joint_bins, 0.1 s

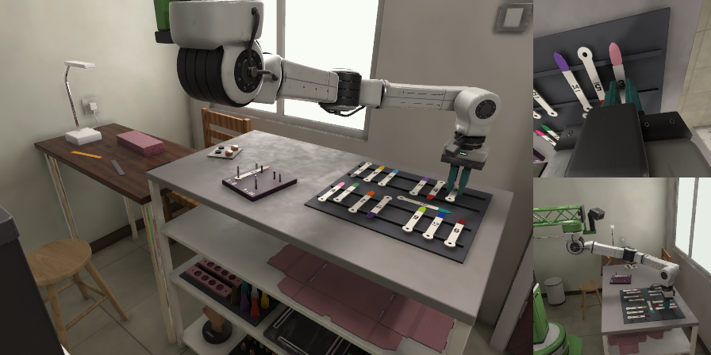R joints 0 75 84 53 -74 -86 -51, 869 -311 889, 0 0 -100, -2 -100 0, 15. Torso joints 439. Base. Camera -81 -412 1321, 71 56 -44, 61 -79 -1

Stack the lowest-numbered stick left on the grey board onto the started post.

121 130 127 141 127 122 124 25 128 128 128 128
